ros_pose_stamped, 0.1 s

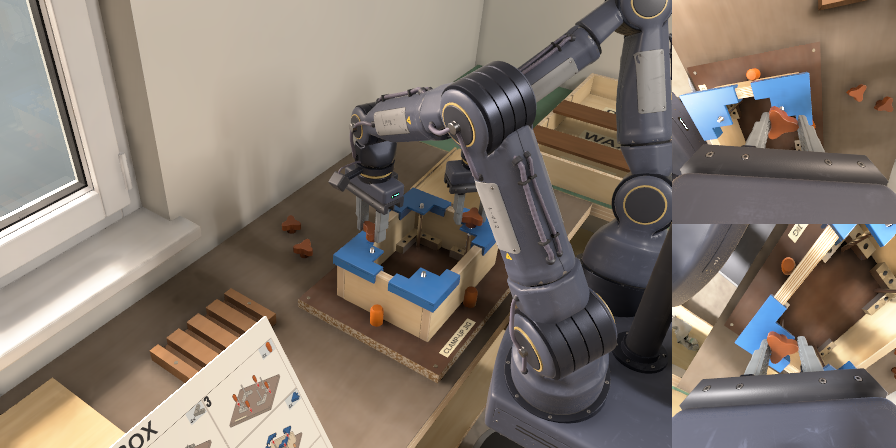R 345 -90 144, 0 0 -100, 71 71 0, 39. L 460 90 168, 0 0 -100, 97 -25 0, 39. Base. Camera -67 907 908, 48 -64 -60, -80 -60 1
right_pose: {position: {x: 0.3451, y: -0.0905, z: 0.1438}, orientation: {x: -0.382, y: -0.924, z: 0.000, w: 0.000}}
right_gripper: {position: 0.0388}
left_pose: {position: {x: 0.4599, y: 0.0897, z: 0.1682}, orientation: {x: -0.792, y: -0.611, z: -0.001, w: 0.002}}
left_gripper: {position: 0.0388}
base: {forward: 0.0000, left: 0.0000, turn_left: 0.000}

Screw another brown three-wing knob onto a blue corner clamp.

right_pose: {position: {x: 0.3457, y: -0.0914, z: 0.1443}, orientation: {x: -0.382, y: -0.924, z: 0.000, w: -0.001}}
right_gripper: {position: 0.0244}
left_pose: {position: {x: 0.4596, y: 0.0891, z: 0.1655}, orientation: {x: -0.792, y: -0.610, z: -0.001, w: 0.002}}
left_gripper: {position: 0.0244}
